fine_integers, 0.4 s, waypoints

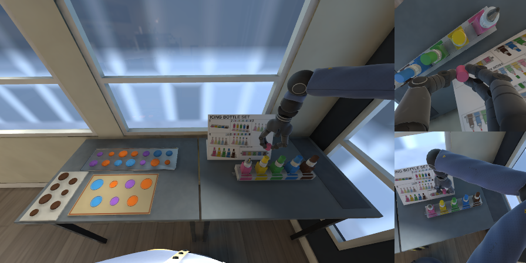R 715 -266 971, 0 -1 -100, 38 93 -1, 14, tips 0 -18 175, 15 19 177, -15 17 177. Base. Camera 139 13 1519, 73 17 -66, 23 -97 0
71475,-26572,97140,-6054,-30823,212,1414,0,-1824,17465,1517,1939,17718,-1517,1742,17695,0,0,0

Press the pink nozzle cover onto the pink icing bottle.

64051,-17838,99410,-6056,-30819,190,0,0,1389,15777,1517,-954,16418,-1517,-824,16534,-1,-1,3
